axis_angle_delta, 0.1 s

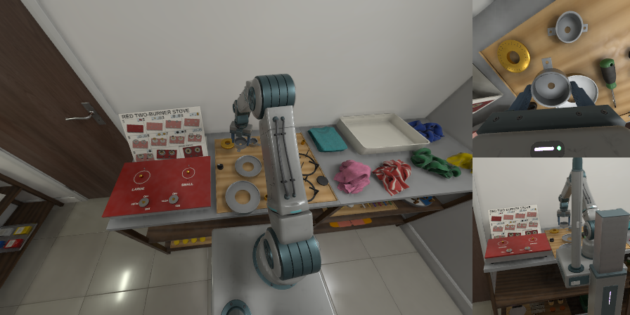R 628 63 119, 0 0 -100, -37 -93 0, 75. Base. Camera 0 143 758, 63 -6 -78, -9 -100 0

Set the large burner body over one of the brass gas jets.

position: -2.1 6.9 0.5; rotation: 0.19 -0.01 0.98 2.6; gripper: 6.5
